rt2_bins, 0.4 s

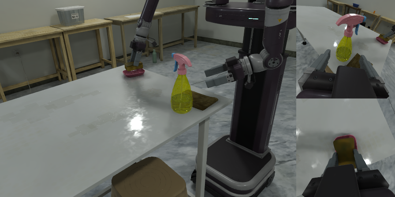R 398 -483 75, 33 -9 -94, -29 -96 -1, 50. L 467 81 150, 58 -73 -36, -78 -63 1, 94. Camera 1193 587 506, -57 -69 -45, -75 66 -5

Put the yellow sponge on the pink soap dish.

0 130 127 104 128 128 128 122 128 128 128 128 128 128 0
